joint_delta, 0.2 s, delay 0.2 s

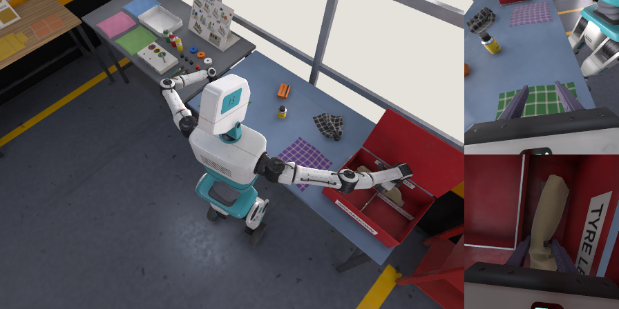R joints 83 72 -105 32 -66 74 -118, 400 -723 20, 11 6 -99, 96 -26 9, 56. L joints 89 64 -106 84 135 -72 -97, 441 261 69, -15 -65 -74, -97 23 0, 70. Torso joints 354. Base. Camera -461 -442 1489, 37 32 -87, 53 -84 -8

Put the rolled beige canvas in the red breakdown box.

R523510500516482511509501 L500501500501500500500500 B500500500
